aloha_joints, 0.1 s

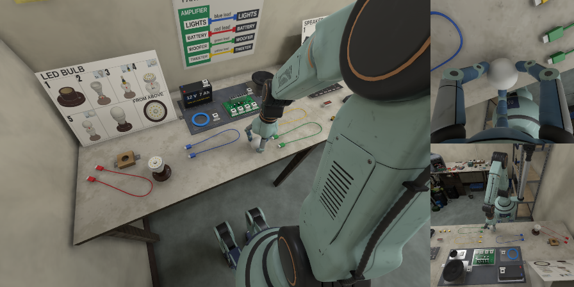R joints 21 6 126 6 38 123, 327 -130 41, 0 0 -100, -85 -52 0, 52, tips 0 -34 146, 30 17 146, -29 17 146. Torso joints 149. Base. Head -23 56. Camera 49 182 587, 52 -22 -83, -39 -92 0
[0.364, 0.106, 2.191, 0.110, 0.659, 2.149, 0.37, 0.000, -0.034, 0.146, 0.030, 0.017, 0.146, -0.029, 0.017, 0.146, 0.149, 0.000, 0.000, 0.000, -0.401, 0.971]

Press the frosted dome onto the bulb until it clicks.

[0.282, 0.041, 2.191, 0.092, 0.717, 2.151, 0.26, 0.000, -0.025, 0.144, 0.019, 0.011, 0.143, -0.018, 0.010, 0.142, 0.149, 0.000, 0.000, 0.000, -0.400, 0.971]
